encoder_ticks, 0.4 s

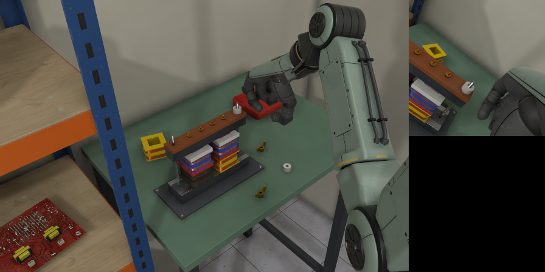R joints 24 11 114 20 -93 -28, 581 -126 944, 0 0 -100, 98 19 0, 16, tips 22 32 129, 23 81 130, 8 52 90, -13 48 79. Torso joints 684. Base. Camera 2 288 1440, 72 -33 -61, -45 -89 -6
2317,2177,3344,2275,991,1732,16,22,32,129,23,81,130,8,52,90,-13,48,79,684,0,0,2048

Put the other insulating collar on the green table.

2250,2242,3356,2243,932,1808,16,22,32,129,23,81,130,8,52,89,-13,48,79,684,0,0,2048
